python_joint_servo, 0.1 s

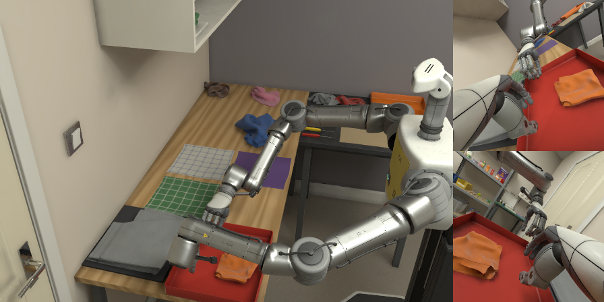R joints 81 30 -100 81 66 4 24, 724 117 85, 15 44 -89, 34 82 46, 34, tips 14 25 134, 25 75 135, 6 76 135, -12 77 131. L joints 63 46 -45 54 113 -76 -70, 763 284 107, 3 -17 -98, -16 97 -18, 35, tips 14 -25 134, 25 -76 135, 7 -76 135, -11 -77 131. Torso joints 681. Base. Camera 499 1327 1195, 13 -84 -53, -99 -15 0
right.servo_j([1.407, 0.529, -1.748, 1.413, 1.155, 0.077, 0.413])
right.gripper.move(0.034)
right.move_thumb(0.014, 0.025, 0.134)
right.move_index(0.025, 0.075, 0.135)
right.move_middle(0.006, 0.076, 0.135)
right.move_ring(-0.012, 0.077, 0.131)
left.servo_j([1.101, 0.809, -0.777, 0.946, 1.970, -1.330, -1.214])
left.gripper.move(0.035)
left.move_thumb(0.014, -0.025, 0.134)
left.move_index(0.025, -0.076, 0.135)
left.move_middle(0.007, -0.076, 0.135)
left.move_ring(-0.011, -0.077, 0.131)
torso.move(0.681)
base.move(0.000, 0.000, 0.000)

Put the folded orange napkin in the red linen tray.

right.servo_j([1.448, 0.502, -1.896, 1.338, 1.154, 0.337, 0.466])
right.gripper.move(0.035)
right.move_ring(-0.012, 0.077, 0.132)
left.move_thumb(0.014, -0.024, 0.135)
left.move_ring(-0.011, -0.076, 0.131)
